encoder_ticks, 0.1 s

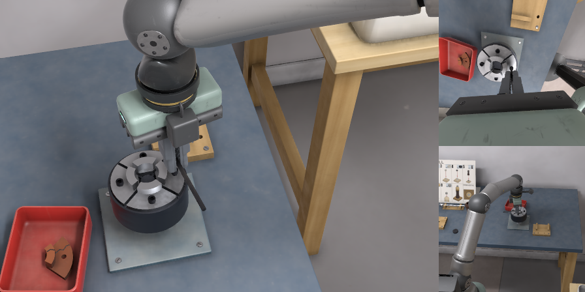R joints 25 32 1 80 -1 69 -126, 565 -244 140, -1 0 -100, -98 -21 1, 4. Torso joints 469. Camera 638 255 768, -16 -62 -77, -97 24 1
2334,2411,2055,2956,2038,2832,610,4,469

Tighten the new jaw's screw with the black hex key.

2294,2415,1994,2951,2077,2830,897,0,469
